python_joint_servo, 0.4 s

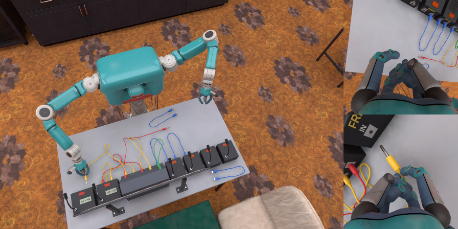R joints 60 85 -92 99 -117 28 47, 495 -491 36, 51 0 -86, -86 0 -51, 0, tips 0 18 95, 7 0 121, 0 -16 67, -8 0 121. L joints 82 117 -73 130 -71 62 7, 359 411 289, 37 -18 -91, 83 -38 41, 0, tips 0 -18 95, 12 0 123, 0 16 67, -12 0 123. Torso joints 501. Base. Camera 1049 -81 1659, -44 16 -88, 33 94 1
right.servo_j([1.050, 1.489, -1.601, 1.723, -2.044, 0.494, 0.819])
right.gripper.move(0.000)
right.move_thumb(0.000, 0.018, 0.095)
right.move_index(0.007, 0.000, 0.121)
right.move_middle(0.000, -0.016, 0.067)
right.move_ring(-0.008, 0.000, 0.121)
left.servo_j([1.424, 2.050, -1.268, 2.266, -1.239, 1.088, 0.115])
left.gripper.move(0.000)
left.move_thumb(0.000, -0.018, 0.095)
left.move_index(0.012, 0.000, 0.123)
left.move_middle(0.000, 0.016, 0.067)
left.move_ring(-0.012, 0.000, 0.123)
torso.move(0.501)
base.move(0.000, 0.000, 0.000)

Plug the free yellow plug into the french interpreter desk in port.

right.servo_j([1.066, 1.445, -1.605, 1.646, -1.973, 0.479, 0.733])
right.move_thumb(0.000, 0.023, 0.085)
right.move_index(-0.002, 0.000, 0.116)
right.move_middle(0.000, -0.016, 0.075)
right.move_ring(0.001, 0.000, 0.116)
left.servo_j([1.424, 2.049, -1.268, 2.265, -1.240, 1.088, 0.114])
left.move_thumb(0.000, -0.023, 0.085)
left.move_index(0.012, 0.000, 0.122)
left.move_middle(0.000, 0.016, 0.075)
left.move_ring(-0.012, 0.000, 0.122)
